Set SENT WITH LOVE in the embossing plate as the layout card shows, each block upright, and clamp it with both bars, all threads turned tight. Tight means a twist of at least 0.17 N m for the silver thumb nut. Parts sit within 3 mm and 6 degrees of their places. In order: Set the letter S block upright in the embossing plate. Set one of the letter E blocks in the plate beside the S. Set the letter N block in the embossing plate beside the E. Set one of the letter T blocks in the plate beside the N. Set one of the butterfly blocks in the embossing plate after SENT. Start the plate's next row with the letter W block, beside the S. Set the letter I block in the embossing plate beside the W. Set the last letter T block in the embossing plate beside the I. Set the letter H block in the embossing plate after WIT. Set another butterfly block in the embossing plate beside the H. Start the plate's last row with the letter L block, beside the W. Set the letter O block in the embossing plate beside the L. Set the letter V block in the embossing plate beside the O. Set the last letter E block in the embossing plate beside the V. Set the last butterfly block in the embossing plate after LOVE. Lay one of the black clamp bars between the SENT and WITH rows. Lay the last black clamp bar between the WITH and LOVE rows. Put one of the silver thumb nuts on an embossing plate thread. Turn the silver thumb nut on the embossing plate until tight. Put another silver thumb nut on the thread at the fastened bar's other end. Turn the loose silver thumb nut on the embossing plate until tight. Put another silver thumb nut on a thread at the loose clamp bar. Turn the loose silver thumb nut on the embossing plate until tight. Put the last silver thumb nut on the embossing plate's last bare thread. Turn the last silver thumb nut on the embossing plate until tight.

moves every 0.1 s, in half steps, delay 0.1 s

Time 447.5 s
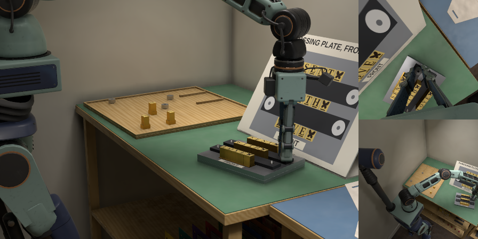C516 R559609566500600500499500400021e490507610

hold
hold
hold
hold
R500488500
R501474502500498500500
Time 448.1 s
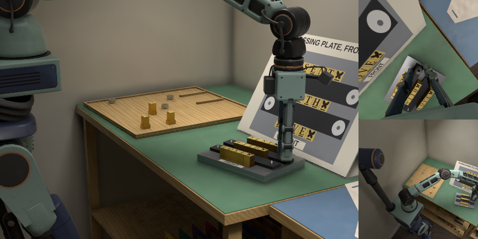C516 R559608567500600500499500400033e490507611

R494458513500488500500e494470519
R484452529500474500500e489454535
R467464560500448500500
R452482588500422500500
R443496606501406502500
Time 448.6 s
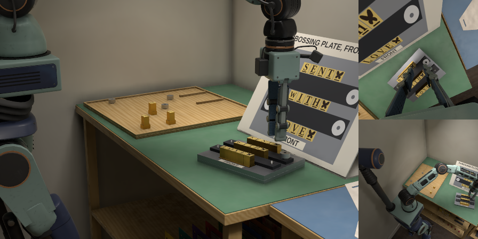C516 R554599576501600500528500404033e487496618

R439500612501402502500
R437500614501398502500
R439498612501400502500
R439500614501398502500
R439500614501400502500
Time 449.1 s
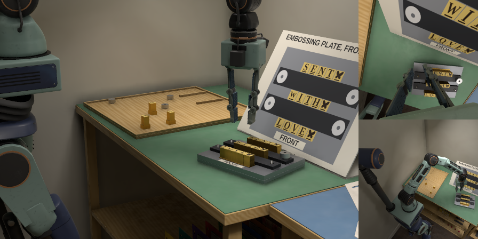C516 R538599606501600500594499465033e475476633

R437500614501398502500
R439500612501398502500
R441500611501400502500
R439500612501400502500
R437500614501400502500
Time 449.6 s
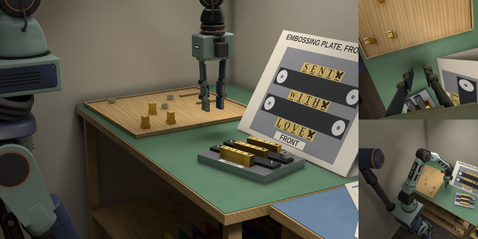C516 R521599637501600500582500557033e463464641

R439500612501400502500
R441500611501400502500
R439500614501398502500
R439500612501400502500
R441500611501402502500
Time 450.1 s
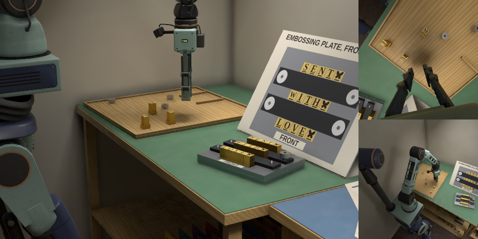C516 R504599667500600499501501600033e454460647

R441500613503402501500
R444502602503410501500
R456514581501428502500
R471526556501450502500
R483536531501472502500
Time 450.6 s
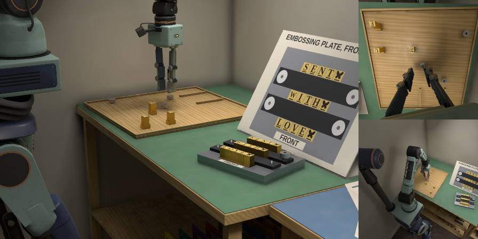C516 R489601694500600499428500569033e450461655

R495534510502490499500
R499526503
R500514500
hold
hold
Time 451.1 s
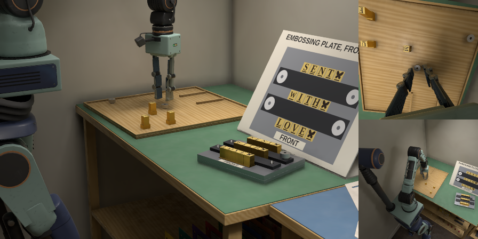C516 R488607697500600500423500563033e453466659

R499500498
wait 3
R504508499
R506516498
R504526499
R502528499
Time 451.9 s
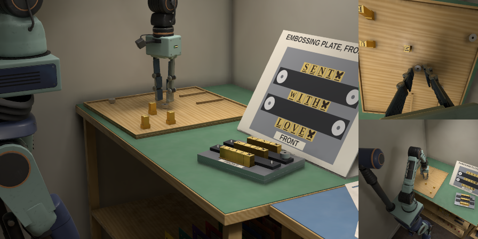C516 R489609696500600500423500563033e454467659

R500524500
R500516500
hold
hold
R500500500500500500468
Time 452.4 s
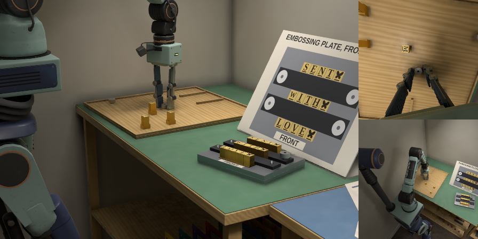C516 R489614696500600500423500564033e456471661

hold
hold
hold
hold
hold
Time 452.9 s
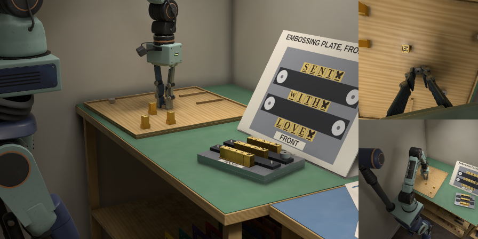C516 R489614696500600500423500564021e456471661

hold
hold
R500486500
R500468500
R499444498500498500500
R503430490500494500500
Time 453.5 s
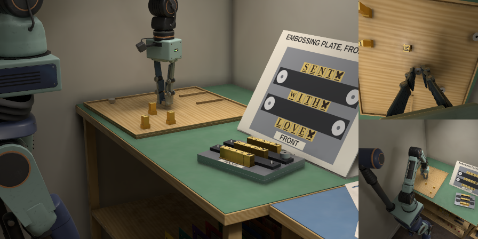C516 R489609696500600500423500563020e455468660

R514440468500476500500
R527466438499456503500
R538488407499436503500
R547496389501422502500
R549500382501416502500
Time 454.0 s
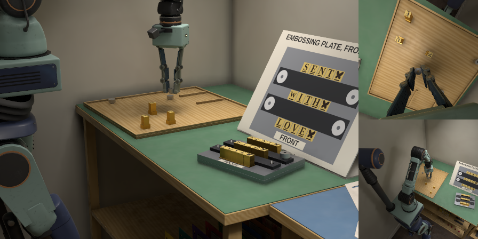C516 R496599680500600500404500529020e455460646

R552500379501414502500
R550502380501416502500
R552500379500414500500
R552500379502414499500
R550500380502412499500
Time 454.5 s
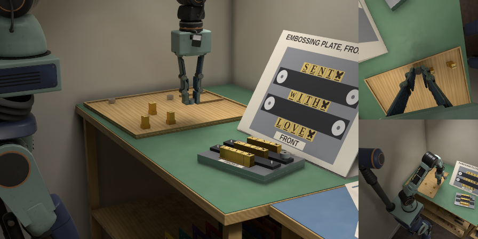C516 R510598647500600500413500451020e464460619

R550502380500412500500
R552500379500414500500
R550500381500416500500
R550502381502416499500
R547506389501420497500
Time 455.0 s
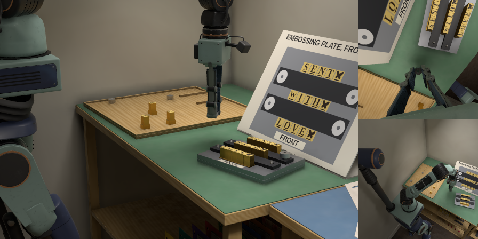C516 R524598614499600500475500403020e467466591

R541512404501430497500
R528520433499450498500
R517526464500472500500e506538462
R506522487498486501500e503530472
R502510495e501516483
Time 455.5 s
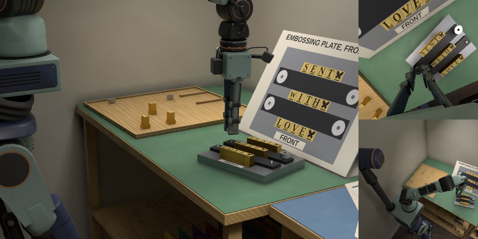C516 R532603595499600500522501402020e467478573

R500504500499500498500
hold
hold
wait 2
R500504500
R499510498
